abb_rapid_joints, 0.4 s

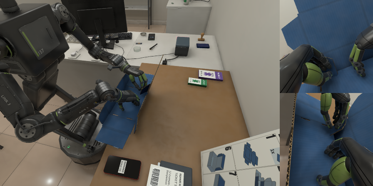R joints 39 26 -47 93 53 -65 -11, 499 -63 17, -1 1 -100, 59 81 1, 58, tips 14 10 124, 21 82 125, 4 83 125, -12 82 122, -28 85 109. L joints 16 21 -33 102 9 -34 41, 544 50 48, 41 -45 -79, -87 7 -49, 6, tips 15 -37 124, 21 -57 125, 4 -59 126, -12 -58 121, -28 -60 110. Torso joints 423. Base. Camera 708 -508 609, -20 67 -72, 97 24 -6
T_ROB_R: MoveAbsJ [39.0,26.4,-47.1,92.6,52.8,-65.4,-10.6], vmax, fine, tool0;
T_ROB_R: g_MoveTo 57.8;
T_ROB_R: Set_thumb [14.0,9.7,123.9];
T_ROB_R: Set_index [20.8,82.3,125.0];
T_ROB_R: Set_middle [4.2,82.7,125.1];
T_ROB_R: Set_ring [-12.5,82.3,121.9];
T_ROB_R: Set_little [-27.5,84.7,108.8];
T_ROB_L: MoveAbsJ [15.8,20.7,-32.9,101.7,8.8,-34.3,40.6], vmax, fine, tool0;
T_ROB_L: g_MoveTo 5.8;
T_ROB_L: Set_thumb [15.0,-37.2,124.0];
T_ROB_L: Set_index [20.9,-56.6,125.4];
T_ROB_L: Set_middle [3.6,-59.3,125.8];
T_ROB_L: Set_ring [-12.1,-57.9,121.4];
T_ROB_L: Set_little [-27.7,-59.8,109.5];
Set_torso [423.2];
Set_base [0.0,0.0,0.0];

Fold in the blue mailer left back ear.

T_ROB_R: MoveAbsJ [39.0,25.4,-48.3,90.0,53.0,-66.3,-11.2], vmax, fine, tool0;
T_ROB_R: g_MoveTo 65.0;
T_ROB_R: Set_thumb [15.0,11.9,124.0];
T_ROB_R: Set_index [20.7,82.5,125.0];
T_ROB_R: Set_middle [5.1,99.9,128.1];
T_ROB_R: Set_ring [-12.5,82.5,121.9];
T_ROB_R: Set_little [-27.6,84.8,108.7];
T_ROB_L: MoveAbsJ [14.5,30.5,-32.2,105.8,19.4,-33.8,40.8], vmax, fine, tool0;
T_ROB_L: g_MoveTo 5.2;
T_ROB_L: Set_thumb [14.8,-37.1,124.0];
T_ROB_L: Set_index [20.9,-57.6,124.9];
T_ROB_L: Set_middle [3.6,-57.6,125.9];
T_ROB_L: Set_ring [-12.2,-58.5,121.5];
T_ROB_L: Set_little [-27.6,-60.2,109.6];
